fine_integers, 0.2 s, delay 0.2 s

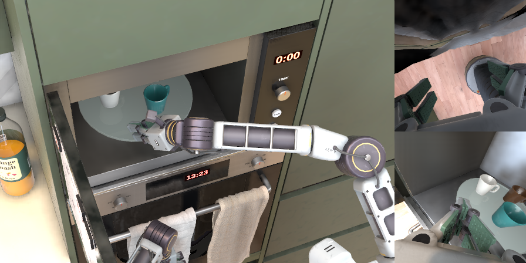R 651 252 1445, 69 45 -57, 54 -84 -1, 0. L 450 257 992, 0 0 -100, 0 -100 0, 112. Camera -393 569 2807, 57 -27 -78, -37 -93 5
65099,25190,144526,-24638,-7240,-12832,0,45010,25734,99250,31390,-1,-30,11200

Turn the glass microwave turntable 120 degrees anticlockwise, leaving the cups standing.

66156,25581,144255,-24620,-7239,-12845,12,45026,25752,99237,31402,2,-18,11200
